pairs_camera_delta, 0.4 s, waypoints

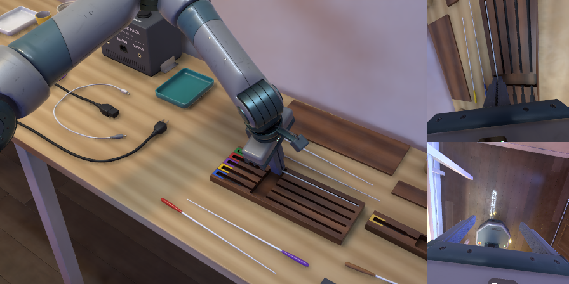R -84 365 518, 1 74 67, -60 54 -59, 128. L 145 56 1174, 23 49 84, -53 79 -31, 2. Camera 859, -1 -74 -67

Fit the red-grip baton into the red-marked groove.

R: position x=+0 y=+0 z=+0 rotation rx=+0.0 ry=+0.1 rz=-0.1 | L: position x=+0 y=-1 z=-1 grip=+15
